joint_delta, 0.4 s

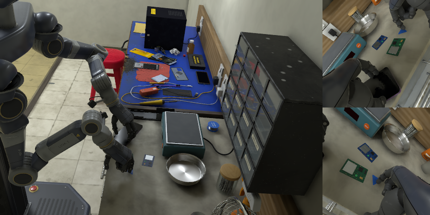R joints -46 7 33 119 -11 -95 9, 408 -129 20, -11 -1 -99, 99 0 -11, 47, tips 15 4 124, 15 90 125, 6 44 75, -10 40 66, -21 39 59. L joints 50 62 -106 120 29 -66 52, 401 67 22, 0 -1 -100, -89 46 -1, 53, tips 15 -21 125, 23 -89 126, 6 -91 125, -10 -40 66, -22 -39 60. Torso joints 488. Camera 469 -925 852, 7 82 -56, 99 -2 10

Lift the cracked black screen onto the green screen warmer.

R476442481550503479568499t500500500i500499501m500500500r500500500l500500500 L499499499497501502499497t500497500i500499500m500501501r500500500l501500500
